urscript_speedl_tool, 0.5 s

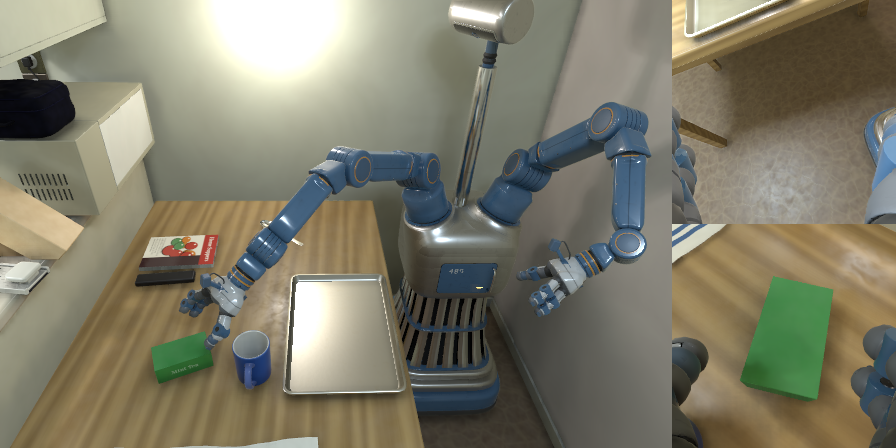R -281 726 682, -64 62 -46, -59 -1 81, 91, tips 0 -58 116, 15 56 117, -15 56 117. L 479 695 775, -81 58 -1, 15 22 96, 115, tips 0 72 116, 15 -71 117, -15 -71 117. Camera 833, 1 56 83, 100 -2 0

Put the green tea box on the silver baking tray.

speedl(in_tool([-0.002, -0.003, 0.022, -0.03, -0.01, 0.04]), a=5) # right
rq_move(54) # right
set_thumb([0.000, 0.000, 0.000]) # right
set_index([0.000, 0.000, 0.000]) # right
set_middle([0.000, 0.000, 0.000]) # right
speedl(in_tool([0.000, 0.000, 0.000, 0.00, 0.00, 0.00]), a=5) # left
rq_move(0) # left
set_thumb([0.000, 0.000, 0.000]) # left
set_index([0.000, 0.000, 0.000]) # left
set_middle([0.000, 0.000, 0.000]) # left
